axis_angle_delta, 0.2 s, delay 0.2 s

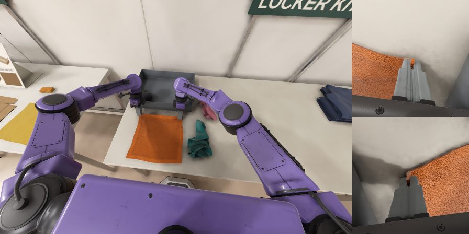R 528 31 850, -33 0 -94, -94 -2 33, 3. L 524 295 849, -34 0 -94, 94 1 -34, 3. Base. Head 7 57. Camera 120 9 1484, 54 7 -84, 12 -99 0

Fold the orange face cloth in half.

right position: 0.5 0.1 -0.5; rotation: -0.15 -0.99 -0.03 1.5; gripper: 0.2
left position: 0.5 0.0 -0.5; rotation: 0.11 -0.99 0.00 1.5; gripper: 0.1
base: 0.0 0.0 0.0
head: -0.1 0.0
